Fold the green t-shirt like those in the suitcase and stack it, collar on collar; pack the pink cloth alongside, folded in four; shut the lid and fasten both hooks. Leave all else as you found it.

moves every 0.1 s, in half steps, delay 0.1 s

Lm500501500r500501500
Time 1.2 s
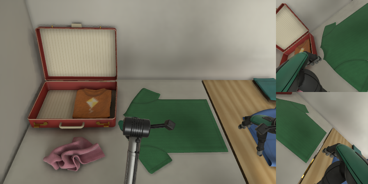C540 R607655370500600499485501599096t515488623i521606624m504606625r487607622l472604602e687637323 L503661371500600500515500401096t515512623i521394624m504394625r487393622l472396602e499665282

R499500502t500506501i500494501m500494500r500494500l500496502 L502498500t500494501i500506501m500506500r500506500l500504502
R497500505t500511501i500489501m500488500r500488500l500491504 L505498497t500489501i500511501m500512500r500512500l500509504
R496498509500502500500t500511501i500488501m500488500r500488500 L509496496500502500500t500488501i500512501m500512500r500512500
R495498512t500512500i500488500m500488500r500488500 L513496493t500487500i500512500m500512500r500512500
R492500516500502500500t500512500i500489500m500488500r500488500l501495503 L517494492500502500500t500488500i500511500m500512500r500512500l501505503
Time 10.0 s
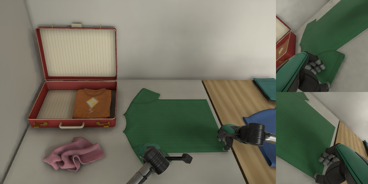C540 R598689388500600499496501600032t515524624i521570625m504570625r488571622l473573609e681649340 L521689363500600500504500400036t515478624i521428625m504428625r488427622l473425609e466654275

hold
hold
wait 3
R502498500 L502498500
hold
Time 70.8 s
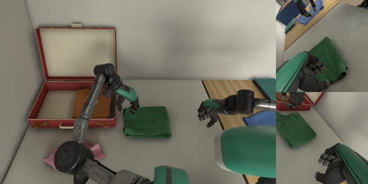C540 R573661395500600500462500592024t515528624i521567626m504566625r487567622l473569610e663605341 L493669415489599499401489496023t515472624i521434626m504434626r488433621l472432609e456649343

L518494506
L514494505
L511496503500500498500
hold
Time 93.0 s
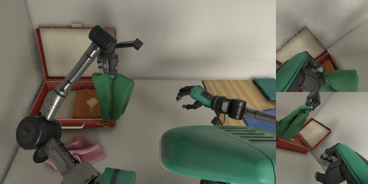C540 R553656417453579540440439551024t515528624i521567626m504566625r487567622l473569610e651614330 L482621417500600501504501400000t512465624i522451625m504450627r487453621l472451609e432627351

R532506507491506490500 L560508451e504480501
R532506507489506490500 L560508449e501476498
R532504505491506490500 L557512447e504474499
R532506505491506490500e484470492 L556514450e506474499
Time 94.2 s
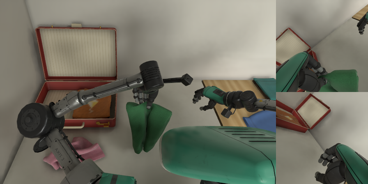C540 R573662420475592530440461570024t515528624i521567626m504566625r487567622l473569610e642594325 L515632388500600500504500400000t512465624i522451625m504450627r487453621l472451609e437615352

R514510505495506497500 L520530479
R512506505498504499500 L515524484
R509508504498504499500e499500502 L510520489
R505506503498504499500e500502502 L506514492
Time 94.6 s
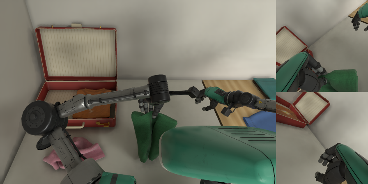C540 R577665422478593528442464573024t515528624i521567626m504566625r487567622l473569610e642595325 L520638384500600500504500400000t512465624i522451625m504450627r487453621l472451609e439616354

Re500502502 L503508495
R502500500 L501502498
hold
hold
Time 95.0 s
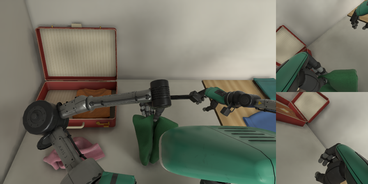C540 R577666422479594527443466575024t515528624i521567626m504566625r487567622l473569610e642595326 L521641382500600500504500400000t512465624i522451625m504450627r487453621l472451609e439616354

hold
L500500500
L499502506
L501506512
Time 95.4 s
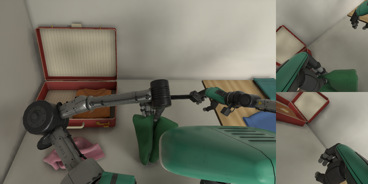C540 R578666422479594527443466575024t515528624i521567626m504566625r487567622l473569610e642595326 L521641383500600500504500400000t512465624i522451625m504450627r487453621l472451609e439616354

L500508518
L502512524
L502516533
L501520537
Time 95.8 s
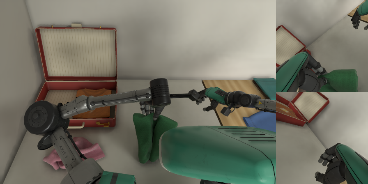C540 R577666422479594527443466575024t515528624i521567626m504566625r487567622l473569610e642595326 L521643386500600500504500400000t512465624i522451625m504450627r487453621l472451609e439617355

L500522543
L499524548
L498528550
L498528550
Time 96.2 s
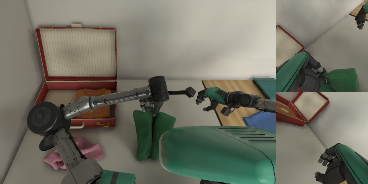C540 R577666422479594527443466575024t515528624i521567626m504566625r487567622l473569610e642595326 L521648396500600500504500400000t512465624i522451625m504450627r487453621l472451609e440621356

L498528550e503506503
L500528549e503508505
L499528548e506510507
L497532548
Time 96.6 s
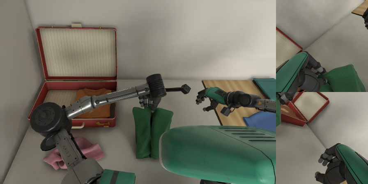C540 R577665422479594527443466575024t515528624i521567626m504566625r487567622l473569610e642595326 L520654407500600500504500400000t512465624i522451625m504450627r487453621l472451609e440623358

L497530548
L499532548
L499532548
L499534548
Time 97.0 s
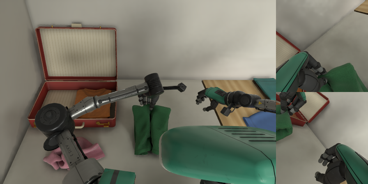C540 R577666422479594527443466575024t515528624i521567626m504566625r487567622l473569610e642595326 L520661417500600500504500400000t512465624i522451625m504450627r487453621l472451609e442626360

L499534546
L498534544
L498534544
L498536544
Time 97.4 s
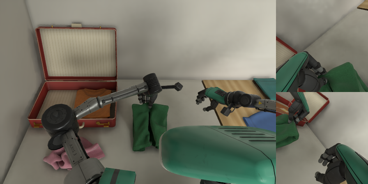C540 R577666422479594527443466575024t515528624i521567626m504566625r487567622l473569610e642595326 L520669427500600500503500400000t512465624i522451625m504450627r487453621l472451609e445630362

L498538544e513510509
L498538544
L498536544
L500534543
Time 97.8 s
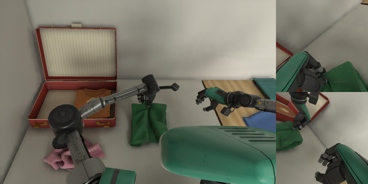C540 R577666422479594527443466575024t515528624i521567626m504566625r487567622l473569610e642595326 L519677436499600500503500400000t512465624i522451625m504450627r487453621l472451609e448632364

L497530540
L498528535
L499522531501498498500
L500518527
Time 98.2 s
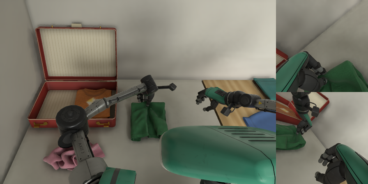C540 R577666422479594527443466575024t515528624i521567626m504566625r487567622l473569610e642595326 L519684445499600500503500400000t512465624i522451625m504450627r487453621l472451609e452636367

L498512519
L499508513
L500504508
hold
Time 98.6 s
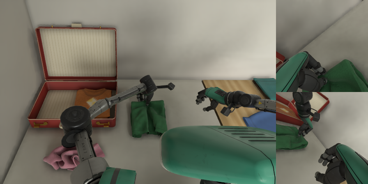C540 R577666422479594527443466575024t515528624i521567626m504566625r487567622l473569610e642595326 L519687450500600500504500400000t512465624i522451625m504450627r487453621l472451609e454637368

hold
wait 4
L498498499
hold
hold
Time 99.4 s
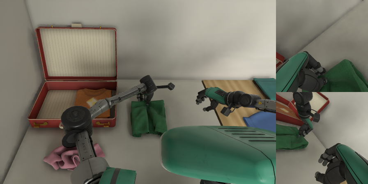C540 R578666422479594527443466575024t515528624i521567626m504566625r487567622l473569610e642595326 L519687450500600500504500400000t512465624i522451625m504450627r487453621l472451609e454637368

hold
Lt507466484i497519491m501511493r500498501l499497501
Lt505484494i499502498m500497497r499488502l498489502
Lt503507500i500482501m499483499r499478501l499477501
L502498500t502515501i500476501m498480500r499477500l501476500
